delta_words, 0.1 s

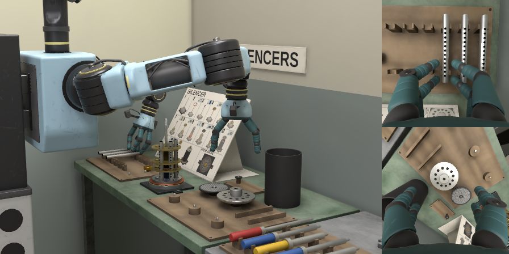R 124 334 1486, 0 100 0, -99 0 17, 107, tips 19 -61 131, 19 62 131, -19 61 131, -19 -61 131. L -208 457 2004, -33 93 -19, -50 0 87, 21, tips 19 18 131, 19 -19 131, -19 -18 131, -19 18 131. Base. Camera 502, 0 18 98, 100 0 0

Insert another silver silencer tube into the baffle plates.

R right 0 close 1t500500500i500500500m500501500r500500500 L down 7 near 1 tipaway 0 open 1t500500501i500500500m500500500r500499500 B500500500
